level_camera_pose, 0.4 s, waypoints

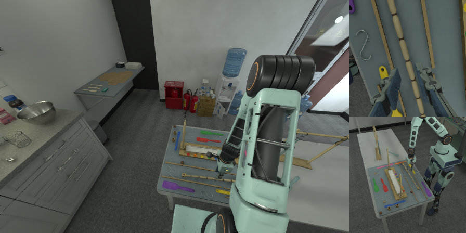R 265 737 294, 3 100 -1, 12 1 99, 30. Base. Camera 1599, 0 67 74, 100 0 0
R566684323503600499512501599030 B500500500

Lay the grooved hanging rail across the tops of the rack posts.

R566703323503600499512501599030
